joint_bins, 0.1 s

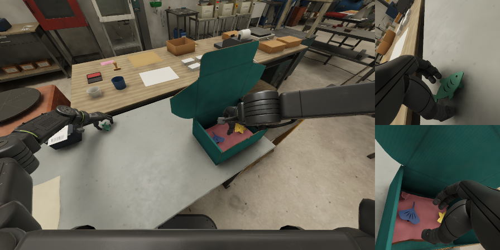R joints 120 52 -118 139 -119 72 -87, 430 -149 212, 0 -1 -100, 100 0 0, 45, tips 13 10 104, 20 68 105, 5 68 105, -8 34 56, -18 33 50. L joints 66 55 -86 42 134 -46 -83, 599 478 15, 14 6 -99, -74 67 -6, 51, tips 13 -7 104, 20 -71 105, 5 -71 105, -8 -34 56, -18 -33 50. Torso joints 761. Base. Head 0 50. Camera 131 1 577, 64 0 -77, 0 -100 0

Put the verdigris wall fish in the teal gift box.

128 128 128 128 128 128 128 143 128 128 128 128 128 128 128 128 128 128 128 128 128 128 128 128 128 128 128 128 128 128 96 128 128 128 128 129 128 128 129 128 128 128 128 128 128 128 128 128 128 128 128 128
